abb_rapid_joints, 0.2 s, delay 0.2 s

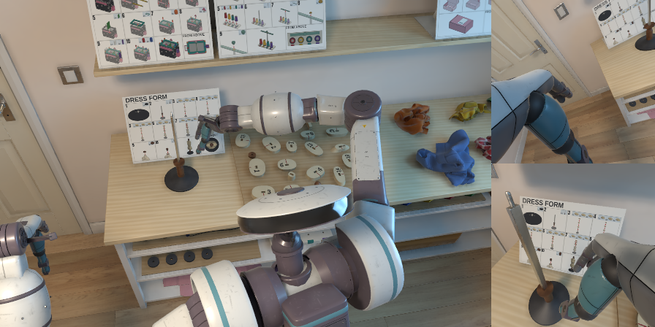R joints 135 33 -110 99 66 -50 104, 845 16 1023, 5 47 -88, 97 -25 -8, 43, tips 21 15 153, 22 101 155, 9 55 93. L joints 27 60 46 120 72 -103 7, 502 596 1106, 0 0 -100, -100 0 0, 119, tips 22 14 152, 30 -130 154, 6 -130 154. Torso joints 411. Base. Camera -305 301 2150, 63 -27 -73, -38 -92 1
T_ROB_R: MoveAbsJ [134.6,32.7,-109.8,98.6,66.0,-50.2,103.6], vmax, fine, tool0;
T_ROB_R: g_MoveTo 42.8;
T_ROB_R: Set_thumb [21.2,14.7,153.3];
T_ROB_R: Set_index [21.6,101.3,154.5];
T_ROB_R: Set_middle [8.7,54.5,93.2];
T_ROB_L: MoveAbsJ [27.1,60.2,45.9,119.8,71.5,-103.0,7.3], vmax, fine, tool0;
T_ROB_L: g_MoveTo 119.0;
T_ROB_L: Set_thumb [21.5,13.7,151.9];
T_ROB_L: Set_index [29.9,-129.7,153.6];
T_ROB_L: Set_middle [5.8,-130.2,154.5];
Set_torso [410.5];
Set_base [0.0,0.0,0.0];

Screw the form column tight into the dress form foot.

T_ROB_R: MoveAbsJ [125.3,29.5,-110.1,99.9,40.7,-52.6,130.0], vmax, fine, tool0;
T_ROB_R: g_MoveTo 40.4;
T_ROB_R: Set_thumb [21.3,16.0,153.3];
T_ROB_R: Set_index [21.6,100.5,154.6];
T_ROB_R: Set_middle [8.4,54.5,93.7];
T_ROB_L: MoveAbsJ [27.1,60.2,45.9,119.8,71.5,-103.1,7.3], vmax, fine, tool0;
